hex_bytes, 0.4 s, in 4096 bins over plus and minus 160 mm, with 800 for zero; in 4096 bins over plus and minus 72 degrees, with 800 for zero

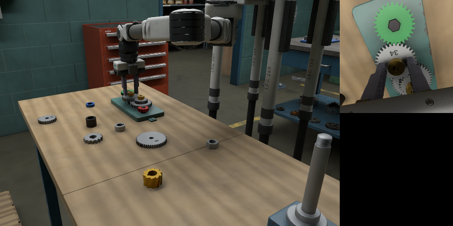R -153 346 1081, 0 100 -1, 88 0 48, 35. Base. Camera 416, 0 38 93, 100 0 0

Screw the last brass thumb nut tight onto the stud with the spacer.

7FD7FC7FB80B800254AEF800800800
